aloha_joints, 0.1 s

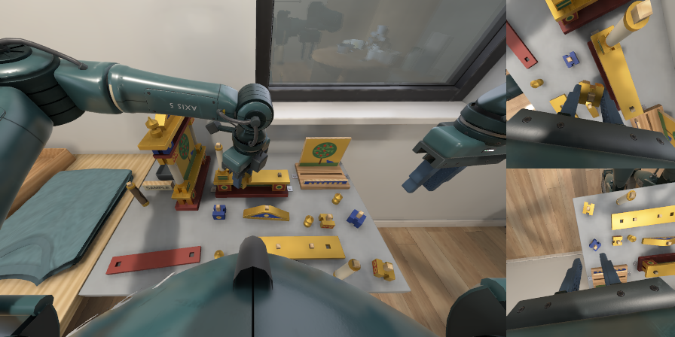R joints 127 81 -107 128 -73 102 -139, 318 -330 231, 0 0 -100, -11 99 0, 34. L joints 104 15 -101 104 -85 88 -40, 405 27 152, 10 14 -99, 79 -61 0, 35. Torso joints 301. Base. Head 0 46. Camera 110 0 491, 70 0 -72, 0 -100 0
[1.814, 0.268, -1.764, 1.816, -1.481, 1.528, -0.705, 0.32, 2.211, 1.419, -1.862, 2.228, -1.282, 1.779, -2.422, 0.31, 0.301, 0.000, 0.000, 0.000, -0.001, 0.798]

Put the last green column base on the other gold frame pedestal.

[1.808, 0.170, -1.753, 1.639, -1.452, 1.551, -0.628, 0.23, 2.211, 1.420, -1.862, 2.228, -1.281, 1.779, -2.423, 0.31, 0.301, 0.000, 0.000, 0.000, -0.001, 0.798]
